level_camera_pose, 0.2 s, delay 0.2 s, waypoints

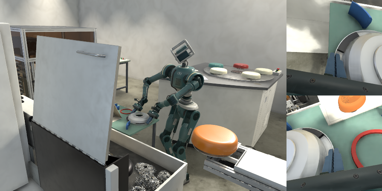R -95 926 2147, -64 58 -50, -62 -1 78, 2. L 73 926 1936, -55 67 -49, -65 2 76, 1. Base. Camera 1747, 1 32 95, 100 -3 0
R476732787436558450438499578002 L518731734445567451435502576001 B500500500

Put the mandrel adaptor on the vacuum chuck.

R479714784436559450438499578000 L518714734444568453437501577000
